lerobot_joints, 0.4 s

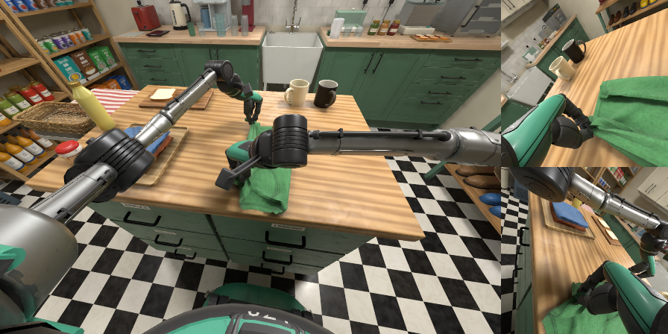R joints 94 30 -93 123 53 -60 56, 387 85 960, 4 6 -100, 68 73 7, 0, tips 13 40 125, 21 52 126, 5 56 125, -13 47 121, -28 49 109. L joints 72 19 -48 59 62 -67 -16, 676 92 942, 1 -1 -100, -75 67 -1, 0, tips 16 -36 125, 21 -51 126, 6 -51 126, -13 -48 122, -28 -49 109. Torso joints 258. Base. Head 9 43. Camera 129 12 1308, 64 11 -76, 15 -99 -2
{"right_j1.pos": 93.6, "right_j2.pos": 30.2, "right_j3.pos": -93.1, "right_j4.pos": 123.2, "right_j5.pos": 53.1, "right_j6.pos": -60.3, "right_j7.pos": 55.8, "right_grip.pos": 0, "right_thumb_x.pos": 13.1, "right_thumb_y.pos": 39.5, "right_thumb_z.pos": 124.5, "right_index_x.pos": 20.9, "right_index_y.pos": 51.8, "right_index_z.pos": 126.1, "right_middle_x.pos": 4.8, "right_middle_y.pos": 56.1, "right_middle_z.pos": 124.9, "right_ring_x.pos": -12.9, "right_ring_y.pos": 47.2, "right_ring_z.pos": 121.5, "right_little_x.pos": -28.0, "right_little_y.pos": 49.4, "right_little_z.pos": 108.9, "left_j1.pos": 71.6, "left_j2.pos": 19.4, "left_j3.pos": -48.1, "left_j4.pos": 59.3, "left_j5.pos": 62.4, "left_j6.pos": -67.2, "left_j7.pos": -16.2, "left_grip.pos": 0, "left_thumb_x.pos": 15.8, "left_thumb_y.pos": -36.2, "left_thumb_z.pos": 125.4, "left_index_x.pos": 21.1, "left_index_y.pos": -51.3, "left_index_z.pos": 125.9, "left_middle_x.pos": 6.3, "left_middle_y.pos": -50.6, "left_middle_z.pos": 126.1, "left_ring_x.pos": -13.0, "left_ring_y.pos": -47.7, "left_ring_z.pos": 121.9, "left_little_x.pos": -27.5, "left_little_y.pos": -49.0, "left_little_z.pos": 109.0, "t1.pos": 258.4, "forward.pos": 0.0, "left.pos": 0.0, "turn_left.pos": 0.0, "pan.pos": 8.6, "tilt.pos": 43.0}

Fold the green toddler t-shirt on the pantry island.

{"right_j1.pos": 95.9, "right_j2.pos": 21.5, "right_j3.pos": -92.3, "right_j4.pos": 117.1, "right_j5.pos": 55.9, "right_j6.pos": -65.3, "right_j7.pos": 60.4, "right_grip.pos": 0, "right_thumb_x.pos": 19.3, "right_thumb_y.pos": 74.7, "right_thumb_z.pos": 106.7, "right_index_x.pos": 19.0, "right_index_y.pos": 28.6, "right_index_z.pos": 115.0, "right_middle_x.pos": 5.0, "right_middle_y.pos": 48.1, "right_middle_z.pos": 121.2, "right_ring_x.pos": -12.9, "right_ring_y.pos": 47.0, "right_ring_z.pos": 121.4, "right_little_x.pos": -27.9, "right_little_y.pos": 49.4, "right_little_z.pos": 108.9, "left_j1.pos": 71.0, "left_j2.pos": 21.7, "left_j3.pos": -47.1, "left_j4.pos": 60.9, "left_j5.pos": 63.4, "left_j6.pos": -68.1, "left_j7.pos": -17.1, "left_grip.pos": 0, "left_thumb_x.pos": 19.5, "left_thumb_y.pos": -73.7, "left_thumb_z.pos": 106.5, "left_index_x.pos": 18.9, "left_index_y.pos": -29.6, "left_index_z.pos": 115.8, "left_middle_x.pos": 5.2, "left_middle_y.pos": -40.1, "left_middle_z.pos": 120.6, "left_ring_x.pos": -12.9, "left_ring_y.pos": -47.2, "left_ring_z.pos": 121.7, "left_little_x.pos": -27.5, "left_little_y.pos": -49.0, "left_little_z.pos": 109.0, "t1.pos": 258.7, "forward.pos": -0.1, "left.pos": 0.0, "turn_left.pos": 0.0, "pan.pos": 8.6, "tilt.pos": 42.9}
